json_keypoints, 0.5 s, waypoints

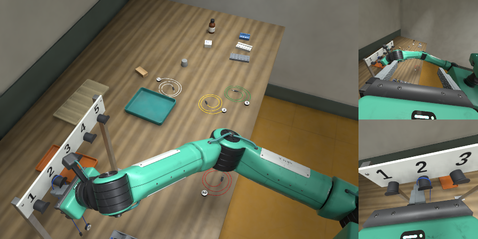R 809 29 342, 82 2 -57, 2 -100 -1, 0. L 469 239 624, 15 -94 -31, -99 -16 2, 110. Base. Camera 399 269 1079, 23 -59 -77, -92 -38 1
{"right": {"points": [710.2, 26.6, 409.6, 808.9, 38.9, 341.8, 809.2, 18.9, 341.5]}, "left": {"points": [450.6, 351.3, 661.1, 404.5, 228.0, 625.1, 532.8, 249.1, 623.1]}, "base": [0.0, 0.0, 0.000]}

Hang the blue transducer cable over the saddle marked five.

{"right": {"points": [695.4, 41.3, 429.5, 794.1, 53.6, 361.6, 794.4, 33.6, 361.4]}, "left": {"points": [450.1, 351.4, 661.2, 404.0, 228.1, 625.0, 532.3, 249.3, 623.2]}, "base": [0.0, 0.1, 0.000]}
